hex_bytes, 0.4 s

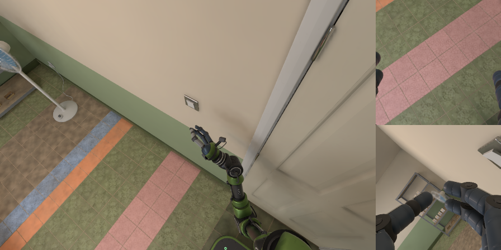R -52 821 414, -59 -16 79, 45 74 49, 13, tips 0 -15 145, 12 15 146, -12 15 146. L -525 1389 -110, -29 78 56, 95 17 25, 126, tips 0 75 145, 12 -74 147, -12 -74 147. Camera 2138, -9 88 47, 100 10 0

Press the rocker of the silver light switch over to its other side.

7BB9C29215C2B6EA82E148008008008008008008008008007FC7FD800800800800000800800800800800800800800800
